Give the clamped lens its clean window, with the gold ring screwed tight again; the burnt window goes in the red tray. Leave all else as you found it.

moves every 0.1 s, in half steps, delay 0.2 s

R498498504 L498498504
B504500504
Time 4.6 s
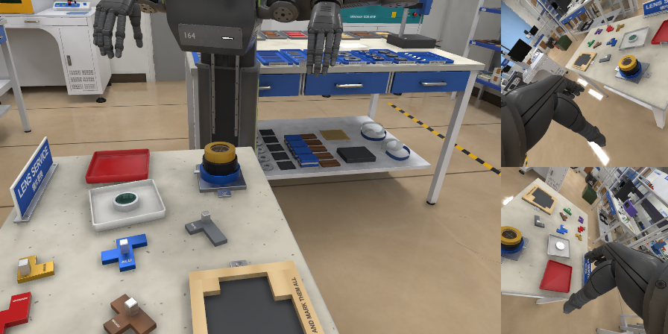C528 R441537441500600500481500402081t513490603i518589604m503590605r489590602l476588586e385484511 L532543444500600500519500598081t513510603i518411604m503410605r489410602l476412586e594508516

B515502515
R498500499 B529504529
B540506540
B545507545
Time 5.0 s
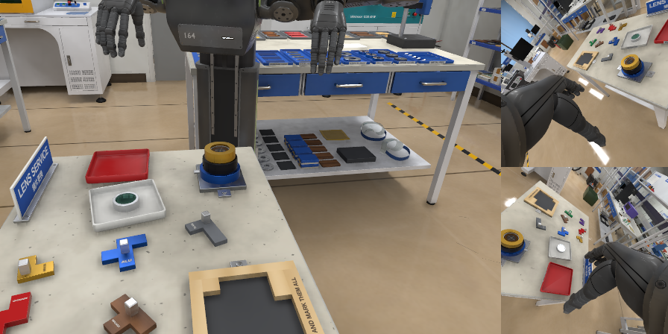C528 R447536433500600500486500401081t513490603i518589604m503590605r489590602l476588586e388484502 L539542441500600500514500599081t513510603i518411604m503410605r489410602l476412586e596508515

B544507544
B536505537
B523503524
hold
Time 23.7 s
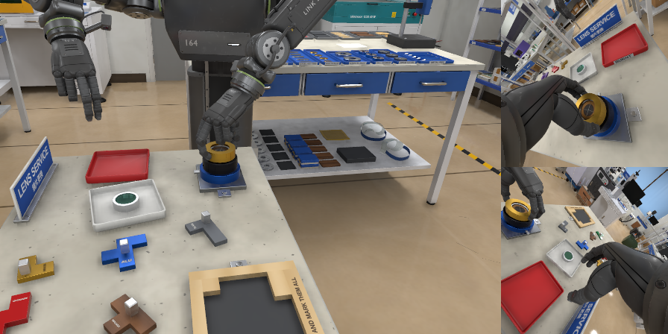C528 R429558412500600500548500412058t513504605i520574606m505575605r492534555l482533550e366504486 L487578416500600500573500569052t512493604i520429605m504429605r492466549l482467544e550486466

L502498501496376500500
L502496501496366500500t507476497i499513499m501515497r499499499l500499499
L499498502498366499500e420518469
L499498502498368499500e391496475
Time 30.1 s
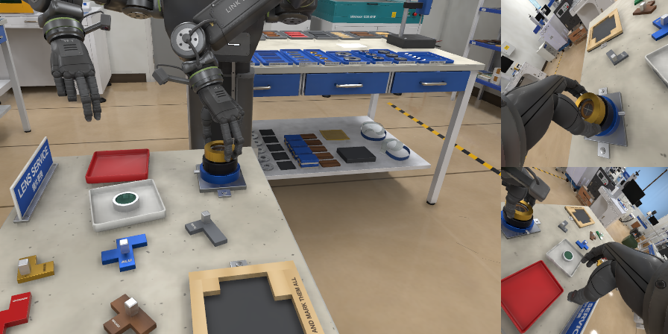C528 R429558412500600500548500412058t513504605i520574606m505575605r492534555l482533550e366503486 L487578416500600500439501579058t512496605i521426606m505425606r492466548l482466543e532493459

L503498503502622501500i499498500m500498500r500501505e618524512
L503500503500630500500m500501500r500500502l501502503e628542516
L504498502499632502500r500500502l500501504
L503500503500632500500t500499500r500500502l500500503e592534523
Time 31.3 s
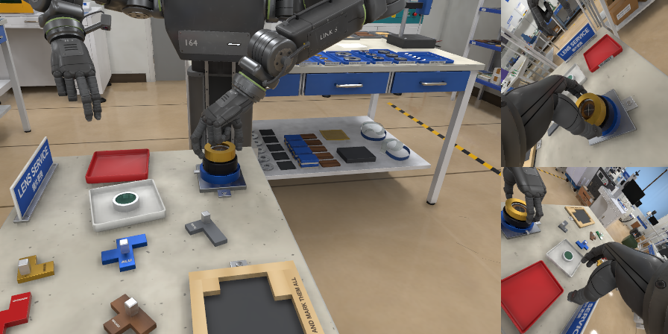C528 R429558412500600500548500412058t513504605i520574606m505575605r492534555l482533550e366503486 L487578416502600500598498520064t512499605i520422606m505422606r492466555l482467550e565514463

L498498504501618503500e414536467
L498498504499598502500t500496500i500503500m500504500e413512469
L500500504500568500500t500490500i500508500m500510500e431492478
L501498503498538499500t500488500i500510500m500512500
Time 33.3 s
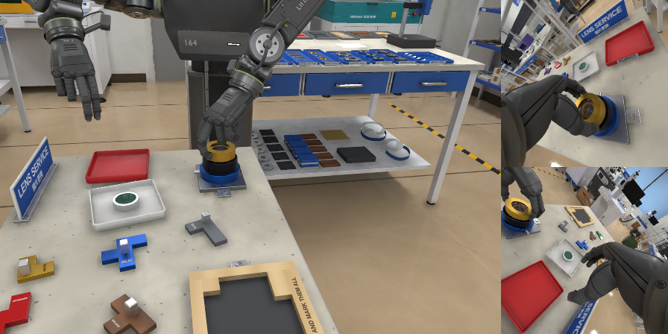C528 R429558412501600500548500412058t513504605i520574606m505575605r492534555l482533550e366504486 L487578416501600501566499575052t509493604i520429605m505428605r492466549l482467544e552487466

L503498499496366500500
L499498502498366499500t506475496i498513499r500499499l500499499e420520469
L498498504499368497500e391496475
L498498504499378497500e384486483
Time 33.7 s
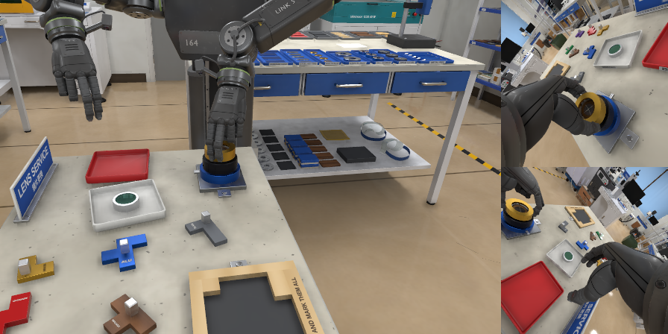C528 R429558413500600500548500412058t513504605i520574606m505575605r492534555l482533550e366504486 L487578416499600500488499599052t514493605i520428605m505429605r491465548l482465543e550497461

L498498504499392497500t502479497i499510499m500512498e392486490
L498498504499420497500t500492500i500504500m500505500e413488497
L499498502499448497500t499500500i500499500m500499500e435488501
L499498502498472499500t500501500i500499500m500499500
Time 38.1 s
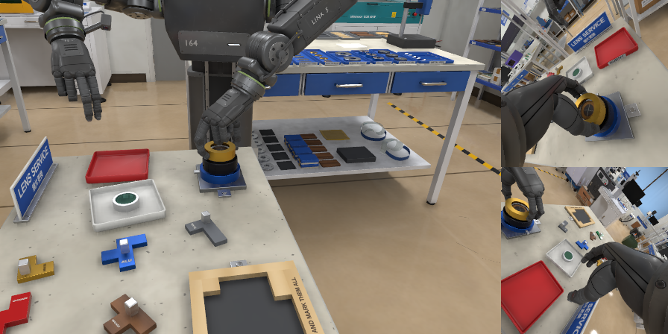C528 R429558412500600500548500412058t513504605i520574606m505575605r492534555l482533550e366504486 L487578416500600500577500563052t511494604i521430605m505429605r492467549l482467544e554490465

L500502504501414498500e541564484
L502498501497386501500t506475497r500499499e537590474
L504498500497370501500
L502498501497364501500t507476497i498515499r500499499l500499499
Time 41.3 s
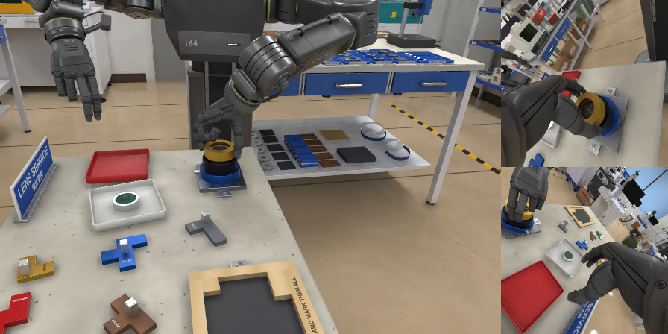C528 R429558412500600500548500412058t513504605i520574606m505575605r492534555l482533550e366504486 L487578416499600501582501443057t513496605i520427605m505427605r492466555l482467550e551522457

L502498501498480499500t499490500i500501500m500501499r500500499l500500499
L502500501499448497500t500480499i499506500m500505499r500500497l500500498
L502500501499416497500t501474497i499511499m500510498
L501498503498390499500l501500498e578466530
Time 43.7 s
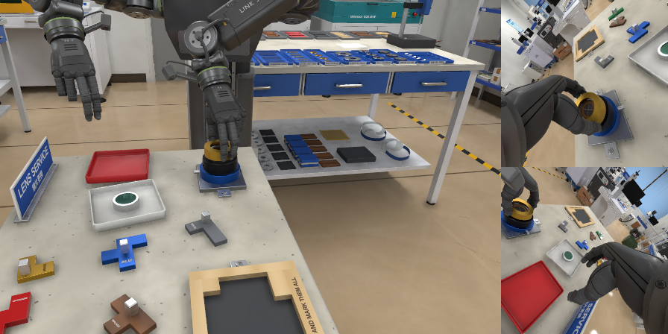C528 R429558412500600500548500412058t513504605i520574606m505575605r492534555l482533550e366504486 L487578416500600499450501587052t514493605i520429606m505429605r492464547l482465543e537495459

hold
L501498503500498500500
hold
hold
L501480503
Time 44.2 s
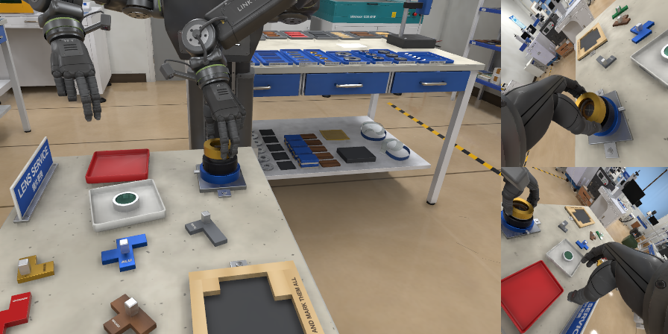C528 R429558412500600500548500412058t513504605i520574606m505575605r492534555l482533550e366504486 L487577416500600499449501586052t514493605i520429606m505429605r491464547l482465543e537495459

R506498502 L502462501
R520500504 L506442492502502501500
R541504506 L509438478t500475496e512472513
R569508507 L521446448503506499500e508476512
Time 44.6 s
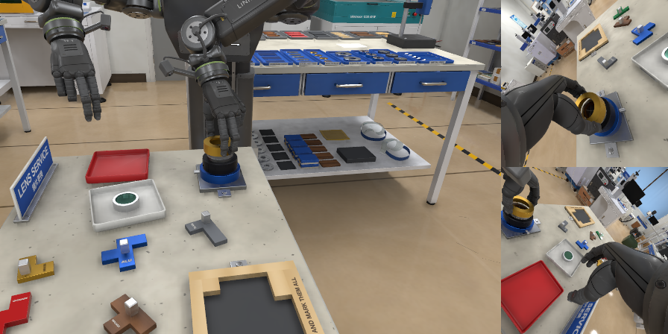C528 R430558412500600500548500412058t513504605i520574606m505575605r492534555l482533550e366503486 L487572416500600500449500586052t514493605i520429606m505429605r491464547l482465543e538493460

R592512508 L530464422500512500500e507492505
R612516507 L537478399500516500500e510512496
R624518510 L542484387500516500500e509530489
R630518510 L544488382500516500500e502540484
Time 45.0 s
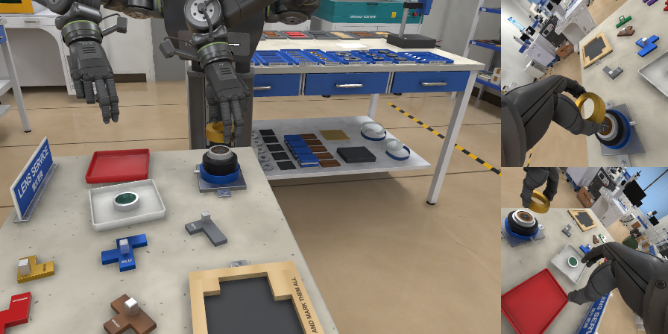C528 R441560413500600500548500412058t513504605i520574606m505575605r492534555l482533550e373502479 L490565406500600501453499588052t514493605i520429606m505429605r491464547l482465543e540490461

R629518512500500500500 L543488384497516501500e496544483
R627516511 L540490393497516501500e490546483
R625518510 L534492408496514500500e488552482
R617516511 L527494429497510501500e490556483
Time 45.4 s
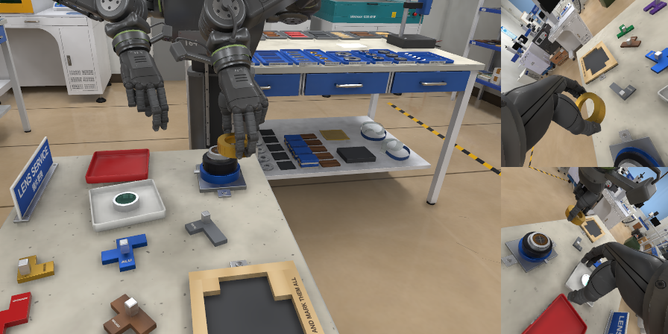C528 R462563414500600500548500412058t513504605i520574606m505575605r492534555l482533550e388500468 L497563386500600502461499592052t514493605i520429606m505429605r491464547l482465543e540497459

R602514509 L520496452498508499500e493550486
R579510508 L512498475498504499500
R553506507
R529502503 L500498500
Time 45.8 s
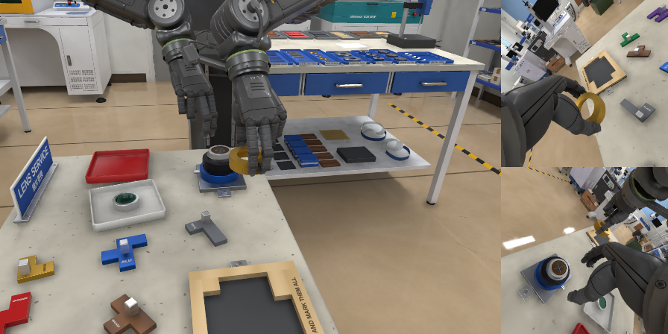C528 R482566416500600500548501412058t513504605i520574606m505575605r492534555l482533550e403501461 L501562374500600501467499595052t514493605i520429606m505429605r491464547l482465543e539504456

R512500503
hold
hold
hold
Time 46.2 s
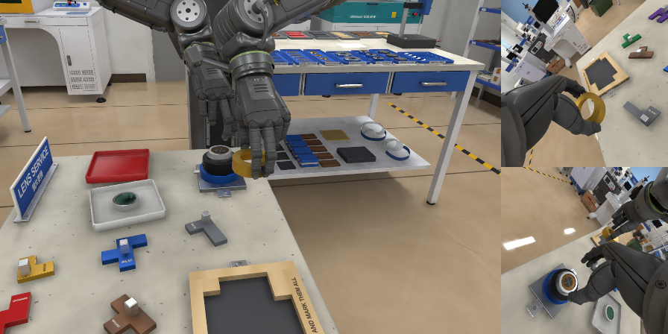C528 R487567416500600500548500412058t513504605i520574606m505575605r492534555l482533550e407502460 L502562373500600500468500595052t514493605i520429606m505429605r491464547l482465543e539504456

hold
hold
R497498503 L498498504
hold
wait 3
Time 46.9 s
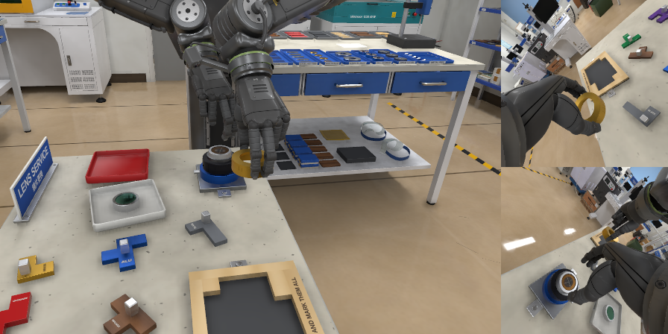C528 R487567416500600500548500412058t513504605i520574606m505575605r492534555l482533550e406502461 L501562373500600500468500595052t514493605i520429606m505429605r491464547l482465543e539504456

R501518503
R502536501
R502552501
R500552500
R499542502
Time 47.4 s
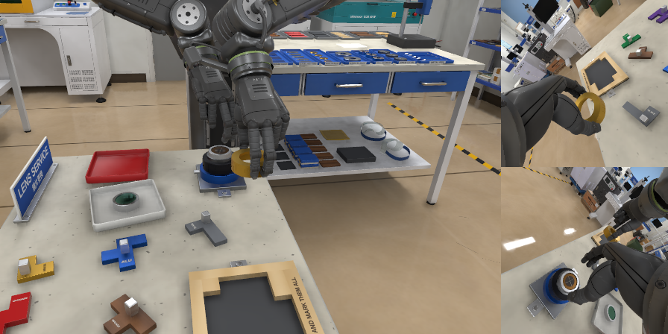C528 R487570416500600500548500412058t513504605i520574606m505575605r492534555l482533550e407505460 L501562373500600500468500595052t514493605i520429606m505429605r491464547l482465543e539504456

R499528502t500502500i500498500m500497500
Rt500507500i500493500m500492500
R499506502t500511500i500489500m500488500
Rt500511500i500489500m500488500
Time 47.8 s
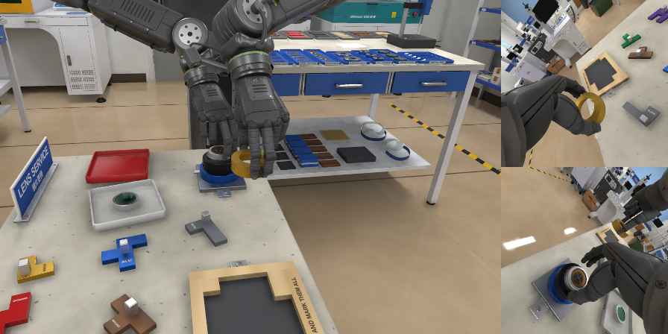C528 R487578416500600500548500412053t513506605i520572606m505572605r492534555l482533550e408508459 L501562373500600500468500595052t514493605i520429606m505429605r491464547l482465543e539504456

Rt500509500i500495500m500495500
Rt500499500i500499500m500499500
Rt500505499i500497499m500497499l501500499 Lt500475496i498513499m501512498
Rt500512498i499494499m500494498r500500498l501500498
R500496504t501516498i499493499m500493498
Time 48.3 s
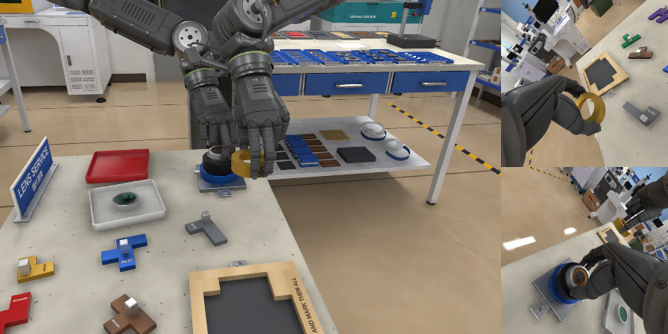C528 R487578416500600500548500412040t513511605i520564606m505565606r492534555l482533550e408508459 L501562373500600500468500595052t513493605i520429606m505429605r491464547l482465543e539504456

R500482504t501515498r500500497l501500498
R498464504t501516497i499491499m500491498l500500498e498474506
R483450504r500500498
R465448507r500500498l500500498
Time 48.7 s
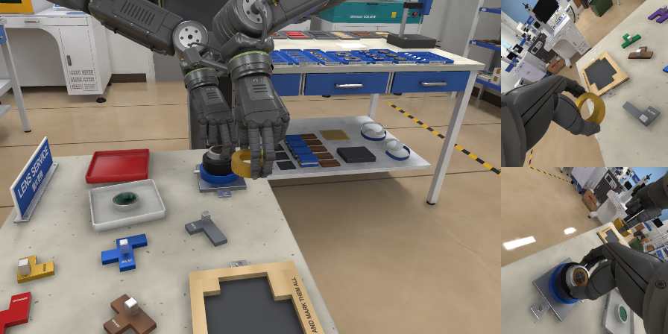C528 R487577416500600500548500412038t513513605i520563606m505564605r492534553l483533548e407507459 L501562373500600500468500595052t512493605i520429606m506429605r491464547l482465543e539504456

R435464512
R407484516r500500498l500501498
R387502518
R377510521r500501498l500501498
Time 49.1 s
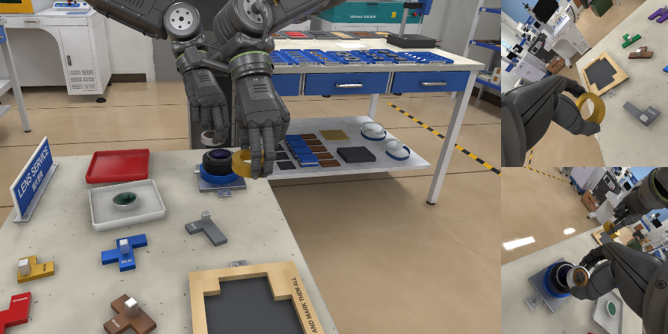C528 R480569417500600500548500412038t513513605i520562606m506563605r492533551l482533546e398502463 L502562373500600500468500595052t512493605i520429606m506429605r491464547l482465543e539504456

R377512521
R377514521e406506561
R377516521 Lt502475496
R381520520r500501499l500501499
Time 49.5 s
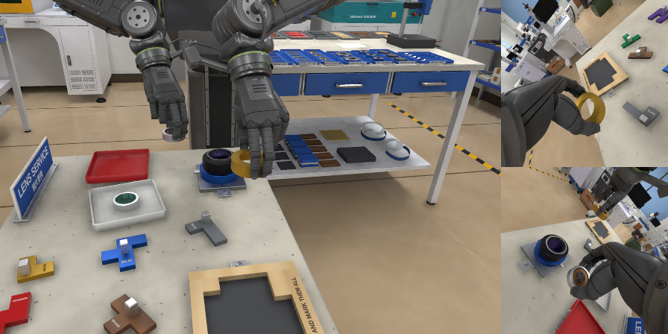C528 R460571420501600500548499412037t513513605i520562606m506563605r492534549l482534544e381504472 L501562373500600500468500595052t512493605i520429606m506429605r491464547l482465543e539504456

R397528518499500502500
R420540515
R451544510
R476538505t502516497r499501499
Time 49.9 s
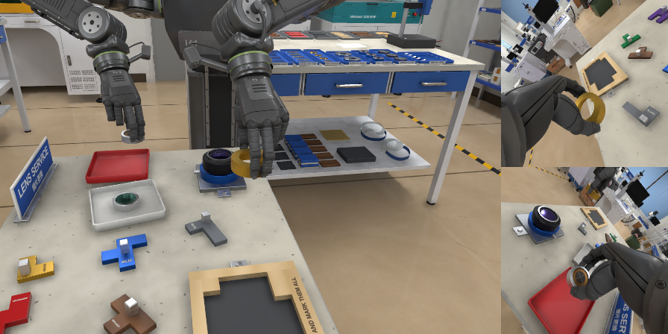C528 R440575423500600499548499412037t513513605i520562606m506563605r492535548l482535543e368507483 L501562373500600500468500595052t513493605i520429606m506429605r491464547l482465543e539505456

R492524503
L501498503
Lt503475496m499512497
hold
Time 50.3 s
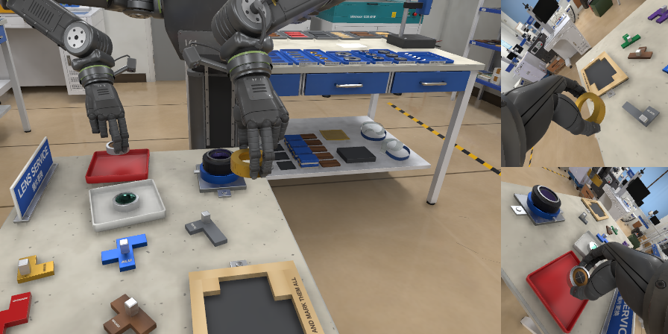C528 R435581424500600499548500412037t513513605i520563606m506563605r491536547l482535543e366510484 L501562373500600500468500595052t513493605i520429606m506429605r491464547l482465543e539505456

hold
hold
hold
R504498502
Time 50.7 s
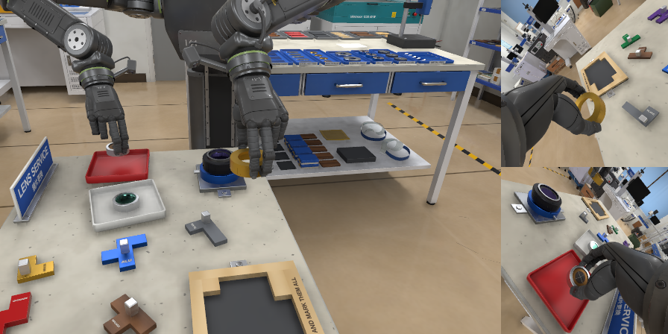C528 R435581424500600499548500412037t513513605i520563606m506563605r491536547l482535543e366510484 L501562373500600500468500595052t514493605i519429606m505429605r491464547l482465543e539505456

hold
R504498502
hold
Lt500475496
Rt500516497m499492498
hold
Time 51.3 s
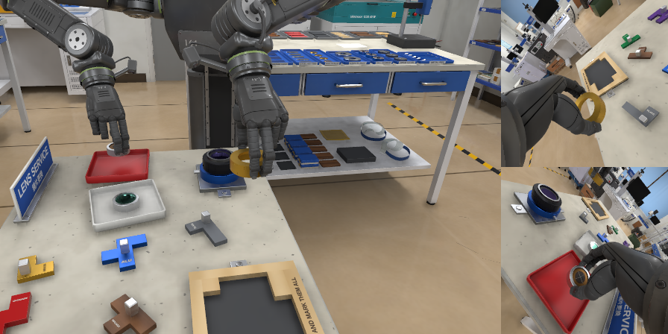C528 R436581423500600499548500412037t513513605i520563606m506563605r491536547l482535543e366510484 L501562373500600500468500595052t514493605i519429606m505429605r491464547l482465543e539505456

R502508501
R502524501
R501538503
R501544503
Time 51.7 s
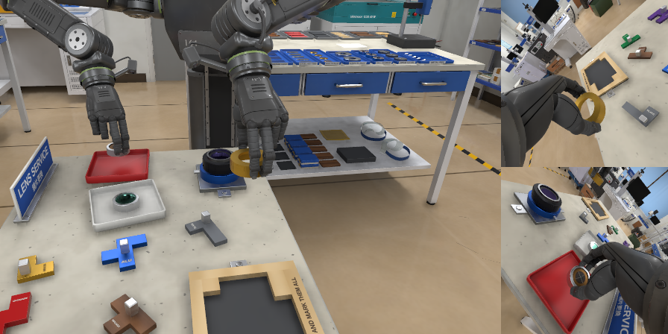C528 R436582423500600499548500412037t513513604i520562606m505563605r491536547l482535543e366511483 L501562373500600500468500595052t514493605i519429606m505429605r491464547l482465543e539505456

R501536503t500508499i500496499m500496499
R501522503t501500500i500499500m500499500
R501510503t500499500i500501500m500501500
Rt500499500i500502500m500502500
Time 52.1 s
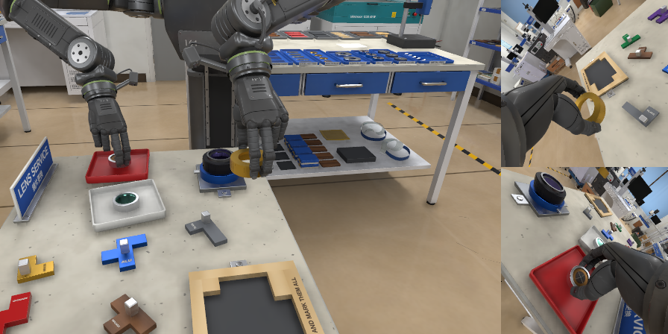C528 R436589423500600500548500412038t513512604i520563606m505563605r491536547l482535543e367514482 L501562373500600500468500595052t514493605i519429606m505429605r491464547l482465543e539505456

Rt500499500i500503500m500503500
Rt500498500i500503500m500503500 Lt499475496
Rt500493500i500510500m500508500r500499503l500498502
Rm500508500l500499502
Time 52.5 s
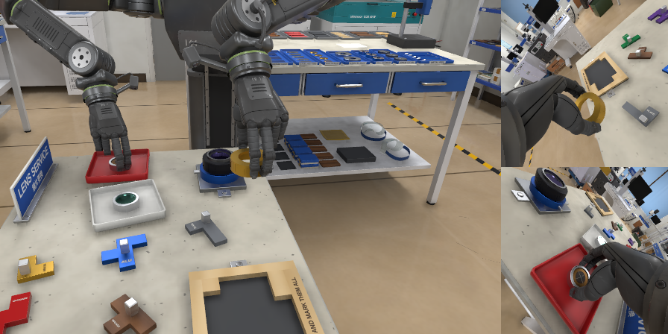C528 R436590423500600499548500412044t513510605i520566606m505566606r491536547l482535543e367515482 L501562373500600500468500595052t513493605i519429606m505429605r491464547l482465543e539505456

Rr500499506l501498505
Rt500499500l500500503
R501492503l500500502
R501476503r500500502l500500501 Lt502476496
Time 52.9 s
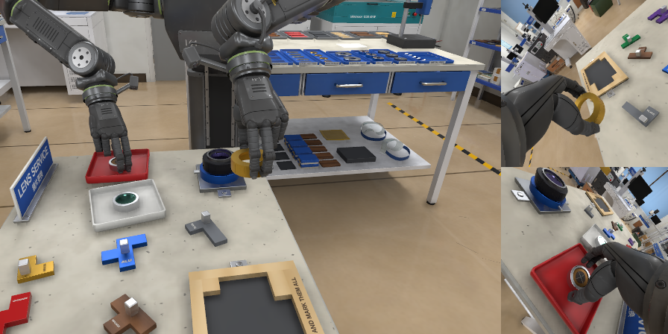C528 R436590423500600499548500412058t513504605i520574606m505574606r491534552l482533547e367515482 L501562373500600500468500595052t512493605i519429606m505428605r491464547l482465543e539505456

R503456497l500500501
R508434486l501500501e510454497
R517428464r500500501l501500501e524452484
R528444432502500501500
